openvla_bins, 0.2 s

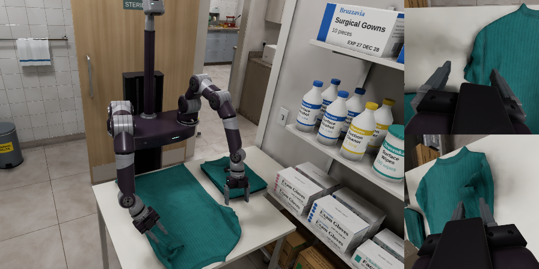R -173 417 1146, 52 78 36, -71 62 -32, 36. L 167 319 1335, 0 98 18, -95 6 -31, 94. Base. Camera 1815, 10 -87 -48

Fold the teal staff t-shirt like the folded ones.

132 134 131 130 131 124 97 128 128 128 128 128 128 254 128 128 128
